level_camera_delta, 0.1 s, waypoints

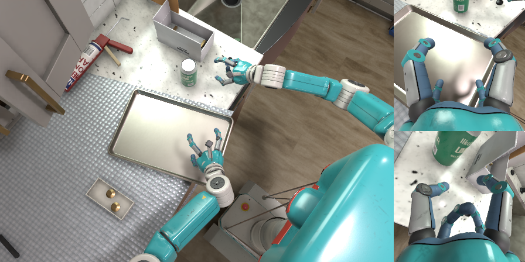R 109 998 557, -68 60 43, 54 1 84, 53, tips 0 -33 123, 48 0 123, 0 34 124, 17 0 84. L 39 988 275, -18 58 79, 60 -57 56, 109, tips 0 62 123, 62 0 124, 0 -61 123, -62 0 123. Camera 1063, 1 95 31, 100 -1 0

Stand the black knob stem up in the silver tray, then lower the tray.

R526499526500498500500t500500500i500500500m500500500r500500500 L509495453514492505480t500493500i486500500m500515500r515500500
